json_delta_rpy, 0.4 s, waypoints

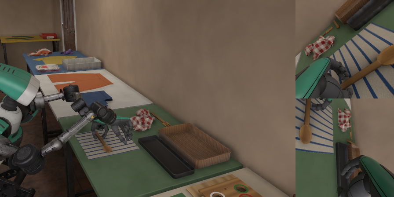R 741 -186 125, 47 -18 -87, 36 93 0, 28, tips 15 25 124, 24 69 125, 6 69 125, -10 40 66, -22 39 60. L 589 62 16, -1 1 -100, -91 -41 0, 28, tips 15 -25 124, 24 -68 126, 6 -69 125, -10 -41 66, -22 -40 59. Base. Camera 765 -1426 768, 5 94 -33, 100 -5 3

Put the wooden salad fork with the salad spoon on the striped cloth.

{"right": {"position": {"x": 0.0, "y": 0.2, "z": 0.1}, "thumb": {"thumb_x": -0.1, "thumb_y": 0.2, "thumb_z": 0.1}, "middle": {"middle_x": 0.5, "middle_y": -0.3, "middle_z": 0.1}, "ring": {"ring_x": 0.0, "ring_y": 0.1, "ring_z": 0.5}, "little": {"little_x": 0.2, "little_y": 0.0, "little_z": 0.3}}, "left": {"position": {"x": 15.3, "y": -4.9, "z": 41.4}, "rotation": {"roll": 0.0, "pitch": -0.6, "yaw": -2.5}, "grip": 0.33, "thumb": {"thumb_x": 0.0, "thumb_y": 2.0, "thumb_z": 0.0}, "index": {"index_x": 0.0, "index_y": -2.0, "index_z": 0.0}, "middle": {"middle_x": 0.0, "middle_y": -2.0, "middle_z": 0.0}, "ring": {"ring_x": -0.1, "ring_y": -0.2, "ring_z": -0.5}, "little": {"little_x": 1.0, "little_y": 1.0, "little_z": 1.0}}}
